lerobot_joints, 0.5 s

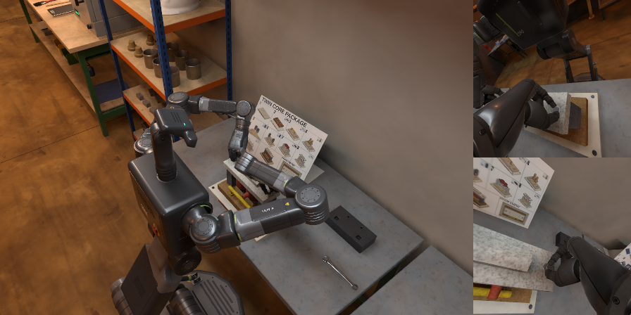R joints 107 28 -100 130 67 -95 115, 373 -75 1056, 0 -1 -100, 97 -23 0, 2, tips 13 35 125, 16 58 125, 6 45 63, -10 43 55, -22 42 51. L joints 88 45 -81 98 126 -96 -86, 365 161 1057, 0 1 -100, 80 60 1, 2, tips 15 -35 124, 16 -59 125, 7 -45 63, -10 -43 56, -22 -41 51. Torso joints 342. Base. Camera -285 -828 2185, 40 60 -69, 83 -56 0
{"right_j1.pos": 107.5, "right_j2.pos": 27.9, "right_j3.pos": -100.0, "right_j4.pos": 130.3, "right_j5.pos": 66.7, "right_j6.pos": -95.4, "right_j7.pos": 115.1, "right_grip.pos": 2, "right_thumb_x.pos": 13.3, "right_thumb_y.pos": 34.5, "right_thumb_z.pos": 124.6, "right_index_x.pos": 16.1, "right_index_y.pos": 57.6, "right_index_z.pos": 125.3, "right_middle_x.pos": 6.4, "right_middle_y.pos": 44.7, "right_middle_z.pos": 62.7, "right_ring_x.pos": -10.0, "right_ring_y.pos": 43.3, "right_ring_z.pos": 55.5, "right_little_x.pos": -21.9, "right_little_y.pos": 41.6, "right_little_z.pos": 50.6, "left_j1.pos": 87.9, "left_j2.pos": 44.6, "left_j3.pos": -80.9, "left_j4.pos": 98.1, "left_j5.pos": 125.8, "left_j6.pos": -96.1, "left_j7.pos": -85.6, "left_grip.pos": 2, "left_thumb_x.pos": 14.5, "left_thumb_y.pos": -35.0, "left_thumb_z.pos": 124.0, "left_index_x.pos": 15.8, "left_index_y.pos": -58.6, "left_index_z.pos": 125.5, "left_middle_x.pos": 6.7, "left_middle_y.pos": -45.2, "left_middle_z.pos": 62.8, "left_ring_x.pos": -10.0, "left_ring_y.pos": -43.3, "left_ring_z.pos": 55.8, "left_little_x.pos": -21.9, "left_little_y.pos": -41.5, "left_little_z.pos": 51.1, "t1.pos": 342.3, "forward.pos": 0.0, "left.pos": 0.0, "turn_left.pos": 0.0}

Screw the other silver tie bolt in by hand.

{"right_j1.pos": 107.1, "right_j2.pos": 28.0, "right_j3.pos": -100.2, "right_j4.pos": 130.5, "right_j5.pos": 65.8, "right_j6.pos": -95.2, "right_j7.pos": 116.0, "right_grip.pos": 8, "right_thumb_x.pos": 13.6, "right_thumb_y.pos": 29.1, "right_thumb_z.pos": 124.5, "right_index_x.pos": 16.0, "right_index_y.pos": 62.3, "right_index_z.pos": 125.2, "right_middle_x.pos": 6.3, "right_middle_y.pos": 44.8, "right_middle_z.pos": 62.6, "right_ring_x.pos": -10.2, "right_ring_y.pos": 43.6, "right_ring_z.pos": 55.3, "right_little_x.pos": -21.5, "right_little_y.pos": 41.6, "right_little_z.pos": 50.6, "left_j1.pos": 87.5, "left_j2.pos": 44.7, "left_j3.pos": -80.8, "left_j4.pos": 97.8, "left_j5.pos": 126.0, "left_j6.pos": -96.4, "left_j7.pos": -86.6, "left_grip.pos": 7, "left_thumb_x.pos": 14.3, "left_thumb_y.pos": -30.6, "left_thumb_z.pos": 124.1, "left_index_x.pos": 15.6, "left_index_y.pos": -63.0, "left_index_z.pos": 125.5, "left_middle_x.pos": 6.6, "left_middle_y.pos": -45.2, "left_middle_z.pos": 62.8, "left_ring_x.pos": -10.1, "left_ring_y.pos": -43.6, "left_ring_z.pos": 55.6, "left_little_x.pos": -21.1, "left_little_y.pos": -40.7, "left_little_z.pos": 51.1, "t1.pos": 342.2, "forward.pos": 0.0, "left.pos": -0.1, "turn_left.pos": 0.0}
